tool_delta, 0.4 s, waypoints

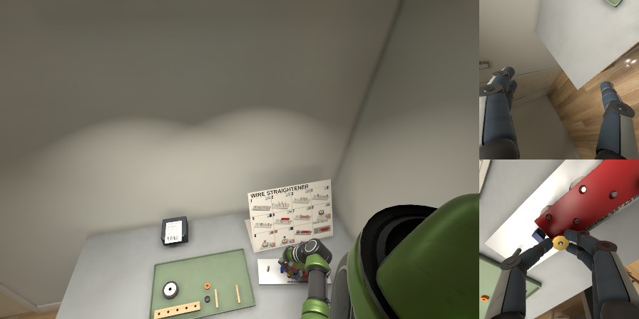R 216 979 438, 1 100 -1, 84 -1 -54, 16, tips 0 -17 145, 12 16 147, -12 17 147. L -427 734 91, -48 67 56, 44 74 -51, 126, tips 0 75 145, 12 -74 147, -12 -74 147. Base. Camera 1838, 0 63 77, 100 0 0

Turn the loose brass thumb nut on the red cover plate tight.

R499499497501500504507t500496500i500505500m500504500 L500500500 B500500500
